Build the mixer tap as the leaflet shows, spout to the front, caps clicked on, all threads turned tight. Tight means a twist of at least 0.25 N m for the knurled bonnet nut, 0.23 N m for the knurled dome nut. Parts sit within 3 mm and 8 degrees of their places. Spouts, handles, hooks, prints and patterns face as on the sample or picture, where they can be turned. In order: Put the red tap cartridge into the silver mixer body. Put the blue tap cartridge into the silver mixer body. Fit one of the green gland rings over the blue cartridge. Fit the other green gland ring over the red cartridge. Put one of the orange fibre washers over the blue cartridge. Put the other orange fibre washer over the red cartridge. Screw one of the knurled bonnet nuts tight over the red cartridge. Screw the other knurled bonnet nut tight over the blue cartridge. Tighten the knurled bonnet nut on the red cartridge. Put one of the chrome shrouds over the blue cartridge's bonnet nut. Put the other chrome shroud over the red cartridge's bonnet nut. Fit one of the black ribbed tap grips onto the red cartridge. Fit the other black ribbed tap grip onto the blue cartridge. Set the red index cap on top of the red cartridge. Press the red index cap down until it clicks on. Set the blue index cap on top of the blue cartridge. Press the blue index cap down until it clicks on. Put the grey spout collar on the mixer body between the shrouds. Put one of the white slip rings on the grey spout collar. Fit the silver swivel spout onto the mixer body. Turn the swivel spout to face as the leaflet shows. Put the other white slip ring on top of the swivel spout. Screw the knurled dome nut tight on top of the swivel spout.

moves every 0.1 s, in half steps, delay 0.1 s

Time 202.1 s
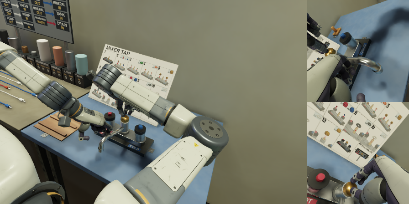C532 R486609392500600500549500587027t516527624i524567627m506571625r490540566l479539559e543575327 L462625369500600500409500458027t516482607i516424608m506456574r490459566l478461559e365555393

R502500500500456500500t499492500i500508499
R502500500500456500500e526514473
R500500500500456500500
R500500500500456500500
R500500502500456500500
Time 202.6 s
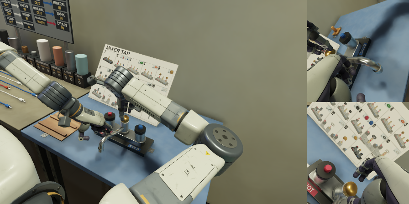C532 R486609392500600500514500599041t515519624i524575626m506574625r490540566l479539560e550576321 L462625369500600500409500458027t516482607i516424608m506456574r490459566l478461559e365556393

R500502500500456500500
R500502500498456500500
R500500500498456502500
R502500500500458502500
R502504500500458500500
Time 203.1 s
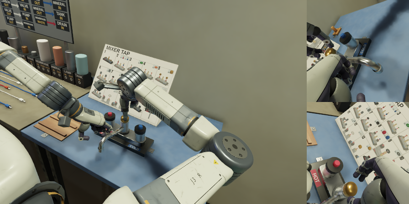C532 R486609392500600500478500598041t515519624i524575626m506574625r490540566l479539560e553578316 L462625369500600500409500458027t516482607i516424608m506456574r490459566l478461559e365556393

R500508500500458500500
R500514500500470500500
R500518500
R500520500
R500520500
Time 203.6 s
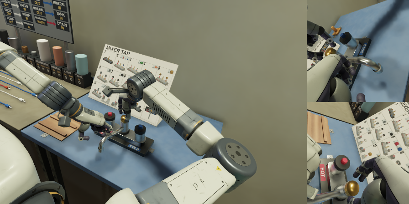C532 R486612392500600500458500591041t515519624i524575626m506574625r490540566l479539560e554581314 L462625369500600500409500458027t516482607i516424608m506456574r490459566l478461559e365556393

hold
R500506500
hold
hold
Rt500505500i500494500m500496500
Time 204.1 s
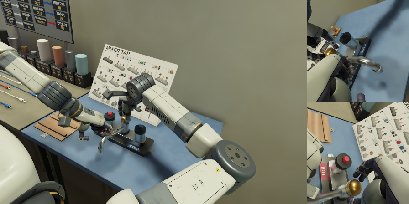C532 R486614392500600500459500591041t515519624i524575626m506574625r490540566l479539560e554582314 L462625369500600500409500458027t516482607i516424608m506456574r490459566l478461559e365556393

hold
Rt500505500i500494500m500496500
Rt500504500i500494500m500496500
Rt500499500i500494500m500496500
Ri500496500m500496500
